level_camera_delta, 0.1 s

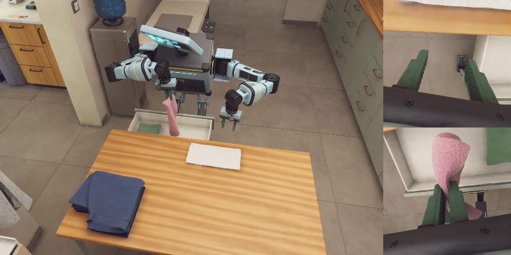R -130 1012 1301, 14 99 -2, -98 14 13, 8. L 207 1118 1164, -5 100 -3, -94 -4 34, 52. Base. Camera 2033, 0 69 72, 100 0 0

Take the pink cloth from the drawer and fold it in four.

R500500500500500500496 L500501501 B500500500
